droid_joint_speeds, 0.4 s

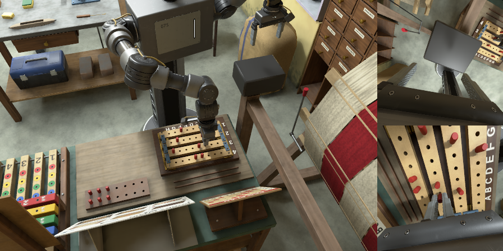R joints 104 5 -116 84 -67 17 90, 560 -74 84, 0 0 -100, -98 19 0, 12. L joints 156 32 -123 115 -76 51 162, 409 264 395, 0 0 -100, -2 -100 0, 110. Torso joints 682. Base. Camera 1230 -436 1129, -58 25 -78, 42 91 -2

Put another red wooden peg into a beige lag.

[-0.07, 0.00, -0.02, -0.01, 0.03, -0.06, 0.00, 0.94, 0.00, 0.00, 0.00, 0.00, 0.00, 0.00, 0.00, 0.00, 0.000, 0.000, 0.000, 0.000]
